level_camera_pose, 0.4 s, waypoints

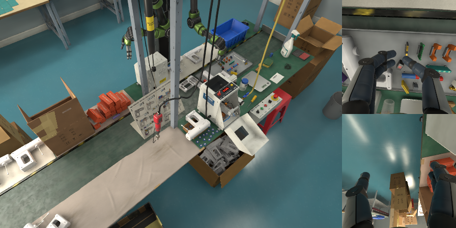R -391 1257 1548, -26 95 -17, 53 0 -85, 126, tips 0 -75 146, 12 74 147, -12 74 147. L 455 1437 1646, -5 100 -4, 80 7 60, 13, tips 0 16 145, 12 -15 146, -12 -15 147. Base. Camera 2251, 0 81 58, 100 0 0
R402814637474595483553500415126t500500500i500500500m500500500 L614859661495600496580507560013t500500500i500500500m500500500 B500500500

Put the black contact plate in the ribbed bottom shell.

R402814637474595483554499416126 L617861664497600497576504564014t500501500m500499500
